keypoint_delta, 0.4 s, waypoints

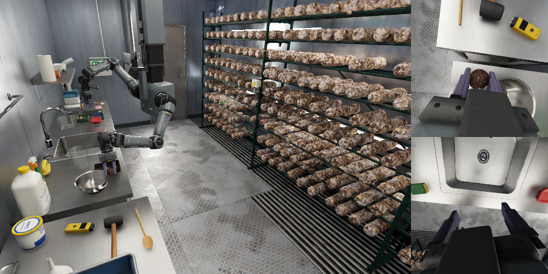R -1001 553 1888, 0 100 0, -68 0 73, 94. L -554 750 1134, 18 90 -40, -92 0 -39, 39. Base. Camera 1823, 1 41 91, 100 -2 0

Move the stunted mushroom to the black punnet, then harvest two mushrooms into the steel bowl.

R501500499499501501499501501 L501500500504499501496500497 B502446447
